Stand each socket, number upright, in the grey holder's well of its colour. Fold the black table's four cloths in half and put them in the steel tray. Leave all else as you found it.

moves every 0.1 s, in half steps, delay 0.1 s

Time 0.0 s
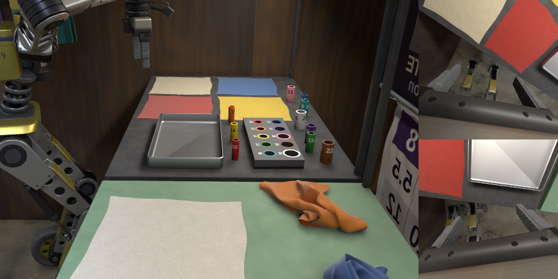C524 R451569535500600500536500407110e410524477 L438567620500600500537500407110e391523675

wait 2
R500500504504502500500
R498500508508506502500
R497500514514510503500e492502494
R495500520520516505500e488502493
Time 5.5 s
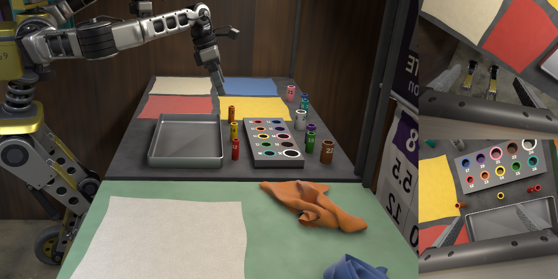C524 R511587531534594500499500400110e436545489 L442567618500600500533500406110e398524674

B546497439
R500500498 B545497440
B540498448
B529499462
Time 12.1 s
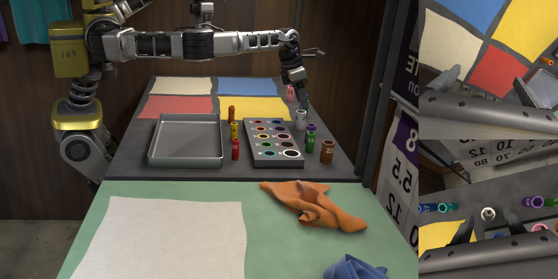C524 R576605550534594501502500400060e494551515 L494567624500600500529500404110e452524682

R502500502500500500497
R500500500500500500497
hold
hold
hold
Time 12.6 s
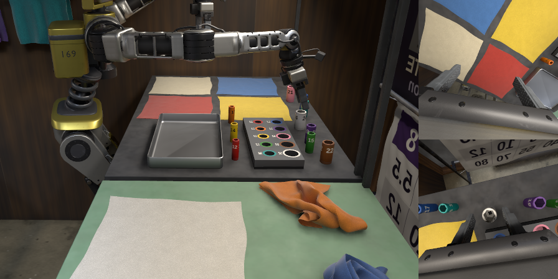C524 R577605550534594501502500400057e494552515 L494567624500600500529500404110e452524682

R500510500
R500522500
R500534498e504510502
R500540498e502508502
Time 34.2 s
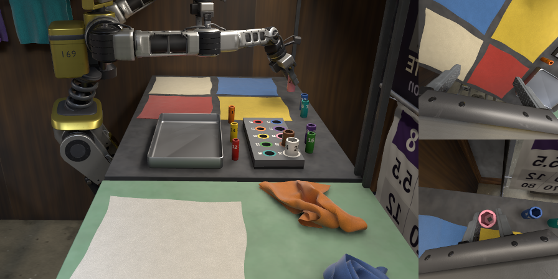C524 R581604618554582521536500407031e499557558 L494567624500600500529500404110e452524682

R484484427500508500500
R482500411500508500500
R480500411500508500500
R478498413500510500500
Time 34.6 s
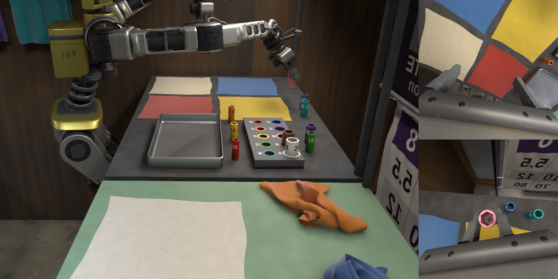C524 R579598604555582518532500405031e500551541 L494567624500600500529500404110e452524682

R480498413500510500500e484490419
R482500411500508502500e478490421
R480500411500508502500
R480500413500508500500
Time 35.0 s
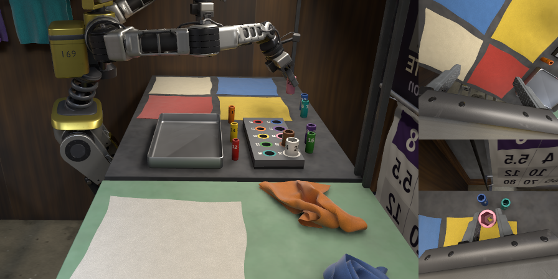C524 R574598584556582514525500403031e496550522 L494567624500600500529500404110e452524682

R480498413500510500500
R480498413500510500500
R480498413500508500500
R480498413500508500500e459502440
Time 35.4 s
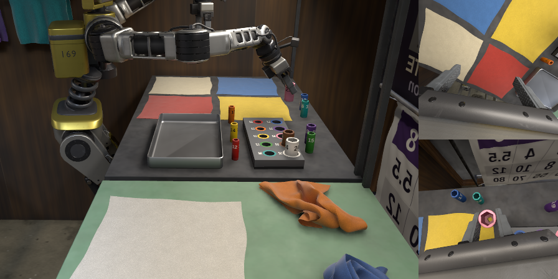C524 R570598565557582511518500402031e489550506 L494567624500600500529500404110e452524682

R480500411500508500500e457500444
R480500413500510500500e457500450
R480500413500510500500
R480498413498508500500
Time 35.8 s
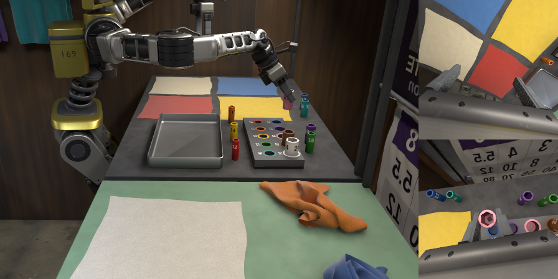C524 R565598545557582507512500401031e480551493 L494567624500600500529500404110e452524682

R480498413498508500500
R482500419500508500500
R484504429500508500500
R490518452
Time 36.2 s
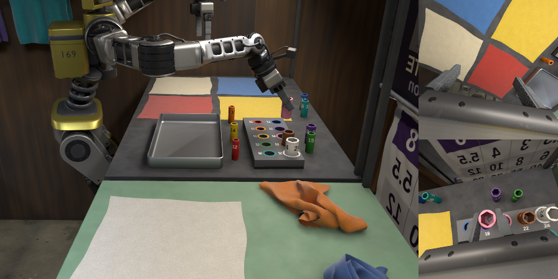C524 R561598526558582503505500400031e470553483 L494567624500600500529500404110e452524682

R495532476500502500500
R498538490
R498534498
R498524502
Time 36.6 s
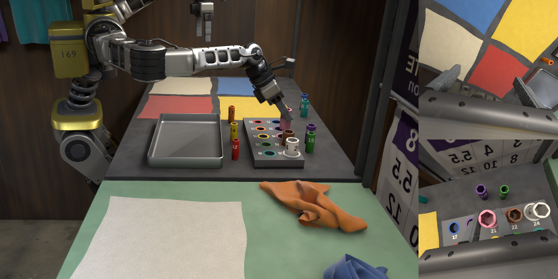C524 R559605519558582502503500400031e466555481 L494567624500600500529500404110e452524682

R500514502
hold
hold
hold
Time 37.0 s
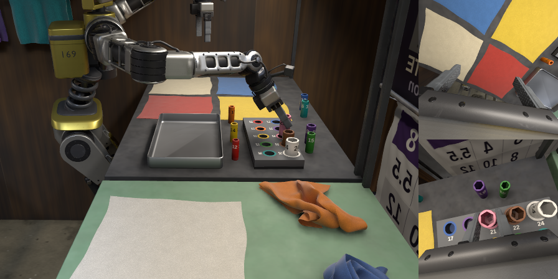C524 R559608519558582502503500400031e466556481 L494567624500600500529500404110e452524682

R498500500
R498502500
R498504500
R498504500
R498506500
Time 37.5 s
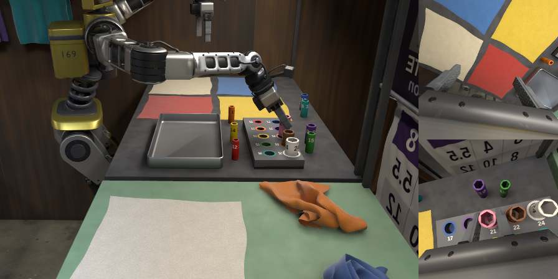C524 R559609519558582502503500400031e466556481 L494567624500600500529500404110e452524682

R500506500
R500508500
R500508500
R500508500
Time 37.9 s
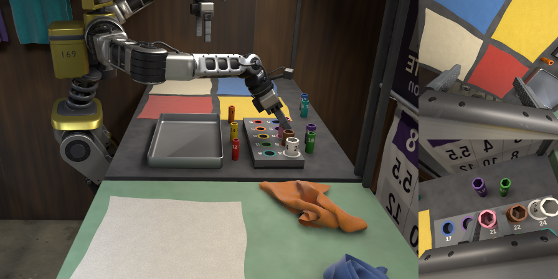C524 R559611519558582502503500400031e466557481 L494567624500600500529500404110e452524682

R500508500
R498510500
R498510500
R500506500
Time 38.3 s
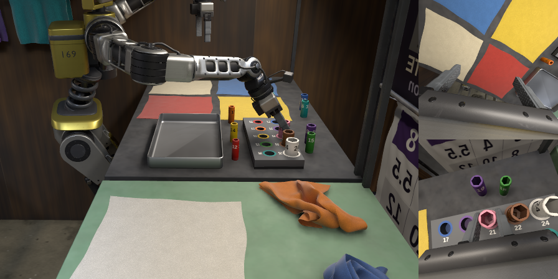C524 R559613519558582502503500400031e466557481 L494567624500600500529500404110e452524682

R500504500
R500504500
R500504500
R500504500
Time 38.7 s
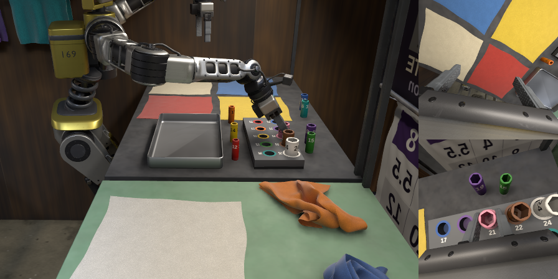C524 R559615519558582502503500400031e466557481 L494567624500600500529500404110e452524682

hold
hold
hold
R500500500
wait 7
R500500500500500500510
R500500500500500500507
hold
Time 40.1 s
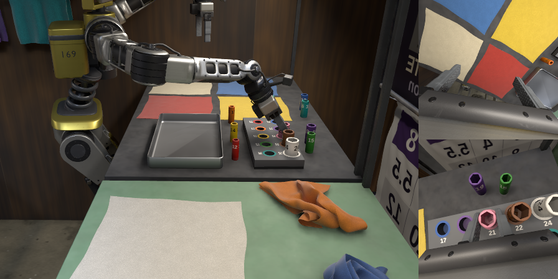C524 R559615519558582502503500400036e467557481 L494567624500600500529500404110e452524682

hold
hold
hold
R500490500
R500478500
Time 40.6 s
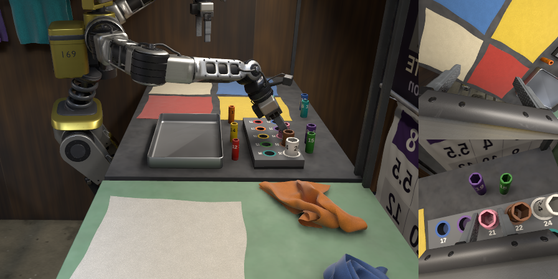C524 R559615519558582502503500400038e467557481 L494567624500600500529500404110e452524682

R500460500
R504450502500500502503
R524456503500500508500
R546470506499502516503
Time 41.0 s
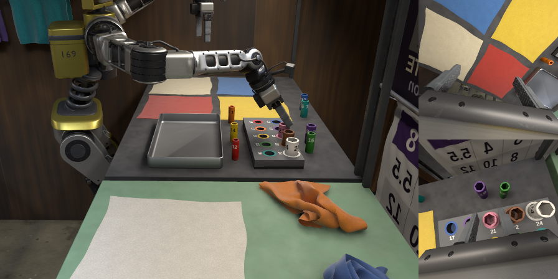C524 R560606519557582502503500400041e466556481 L494567624500600500529500404110e452524682

R565486511499502522500
R573500512499500524500
R563514511499500520500
R546526508499500516500
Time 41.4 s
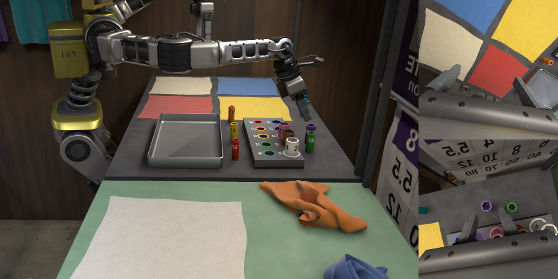C524 R574604521542591501503500400044e481553494 L494567624500600500529500404110e452524682

R524540503
R508550500500500502503e509514514
R502544496e500510502
R500534498
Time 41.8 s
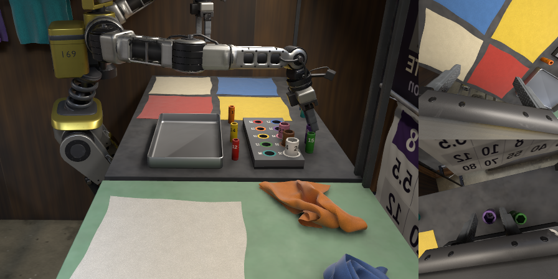C524 R579613522537593501503500400047e489556504 L494567624500600500529500404110e452524682

R500526500
R500516500
R500506500
hold
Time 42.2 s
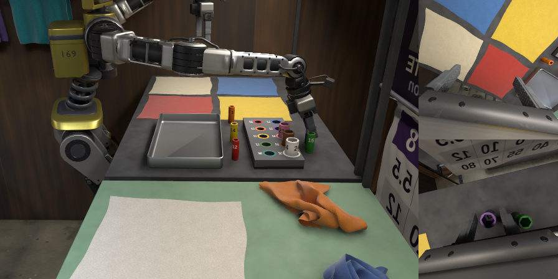C524 R579617522537593501503500400047e489558504 L494567624500600500529500404110e452524682

hold
R500500500500500500460
R500500500500500500460
R500500500500500500460
R500500500500500500490
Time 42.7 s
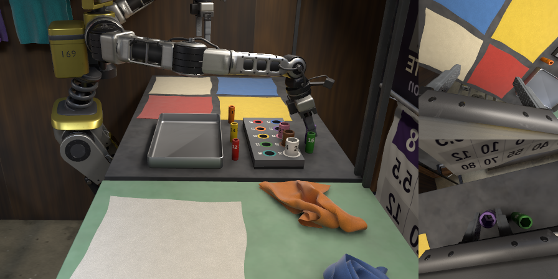C524 R579617522537593501503500400028e489558504 L494567624500600500529500404110e452524682

R500500500500500500490
R500500500500500500490
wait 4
R500486500
R500470500
R500452502
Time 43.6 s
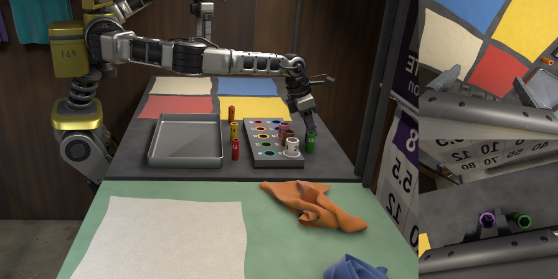C524 R579616522537593501503500400028e489558504 L494567624500600500529500404110e452524682

R498438502
R490432504
R478434509
R453458524
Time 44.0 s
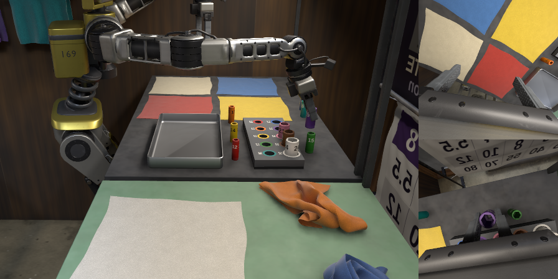C524 R577603523537593501503500400028e488553503 L494567624500600500529500404110e452524682

R432484537500502500500e464484456
R424498540
R430506538
R453520524
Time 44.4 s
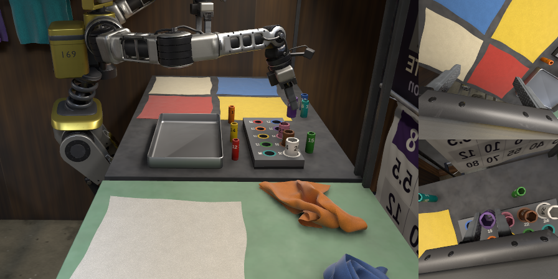C524 R563599530538593500502500400028e481550494 L494567624500600500529500404110e452524682

R475534513
R490540504
R498536502
R500526500
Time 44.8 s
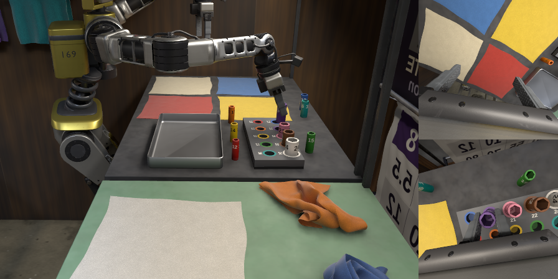C524 R558606533537593501502500400028e478552491 L494567624500600500529500404110e452524681

R500514500
R500506500
hold
hold
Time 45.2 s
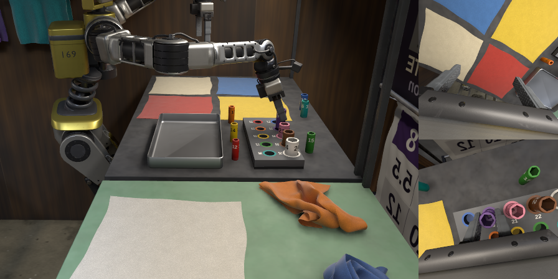C524 R558609533537593501502500400028e478553491 L494567624500600500529500404110e452524681

hold
R498500502
R498502502
R500504500
R500506500
R500508500
